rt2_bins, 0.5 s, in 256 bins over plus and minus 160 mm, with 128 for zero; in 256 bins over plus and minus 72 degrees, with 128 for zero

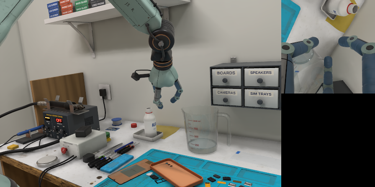R 549 -115 962, 42 30 -86, 89 4 45, 43, tips 0 -28 146, 26 15 146, -26 15 147. Camera -174 -573 1147, 78 60 -18, 60 -80 -9

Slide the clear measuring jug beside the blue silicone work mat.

0 112 60 133 128 129 151 200 128 133 127 123 125 126 133 125 127
